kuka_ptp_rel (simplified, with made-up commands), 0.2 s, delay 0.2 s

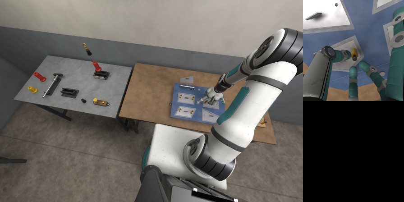R joints 17 42 114 1 24 -32, 508 -138 94, 1 0 -100, 97 25 1, 25, tips 0 -21 146, 101 -33 138, 12 16 146, -12 16 146, -105 -34 136. Torso joints 837. Base. Camera 4 200 922, 43 10 -90, 22 -98 0

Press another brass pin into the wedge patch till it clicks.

PTP_REL {A1 4.98, A2 -0.26, A3 -1.65, A4 0.03, A5 1.82, A6 -3.85}
GRIP(25.2)
SET_thumb({thumb_x 0.0, thumb_y 0.9, thumb_z -0.3})
SET_index({index_x 0.8, index_y -0.2, index_z -1.0})
